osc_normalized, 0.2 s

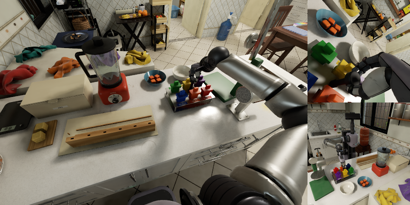R 544 -360 151, -2 -2 -100, 99 -11 -1, 24, tips 10 19 104, 20 55 105, 5 55 106, -8 35 48. Base. Head -16 50. Camera 125 -25 563, 61 -18 -77, -28 -96 0

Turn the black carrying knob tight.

[0.000, -0.002, 0.000, 0.002, -0.018, -0.669, 0.78, 0.000, 0.000, 0.000, 0.000, 0.000, 0.000, 0.000, 0.000, 0.000, 0.000, 0.000, 0.000, 0.000, 0.000, 0.000, 0.000, 0.000]
